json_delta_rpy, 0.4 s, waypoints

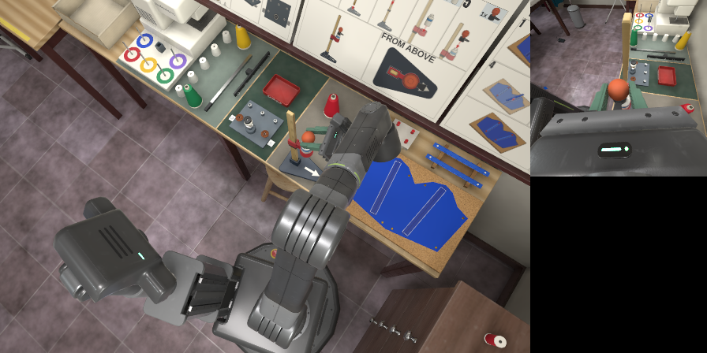R 1 473 311, -82 7 -56, 8 100 2, 36. Base. Camera 118 81 1255, -20 25 -95, 94 31 -11

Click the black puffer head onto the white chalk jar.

{"arm": {"position": {"x": -5.5, "y": 8.2, "z": -18.0}, "rotation": {"roll": 0.2, "pitch": 0.4, "yaw": 0.0}, "grip": 0.22}, "base": {"forward": 0.2, "left": 0.1, "turn_left": 0.0}}
